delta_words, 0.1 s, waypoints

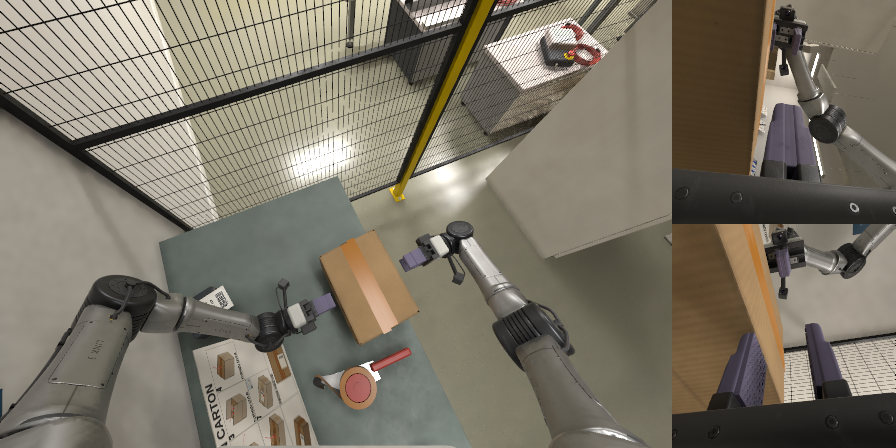R 201 763 182, -90 -1 -43, 1 -100 0, 36. L -19 763 76, 90 0 43, 0 -100 0, 0. Base. Head 0 69. Camera 1841, 0 93 36, 100 0 0

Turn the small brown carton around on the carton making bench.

R down 4 tipright 1 L down 4 tipright 1 open 1 B500500500 E498500
